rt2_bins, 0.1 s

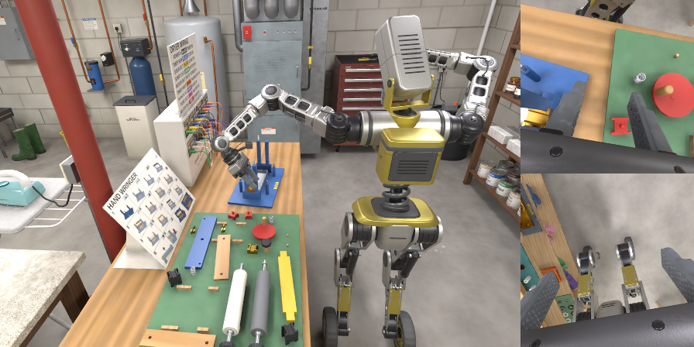R 396 -80 361, 0 0 -100, 0 -100 0, 110. L 26 534 153, -4 -61 -79, -100 6 0, 47. Base. Camera -1062 387 833, 86 10 -50, 9 -100 -4

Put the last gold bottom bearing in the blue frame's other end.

0 128 128 128 128 128 128 0 128 128 128 128 128 128 147 120 128 128
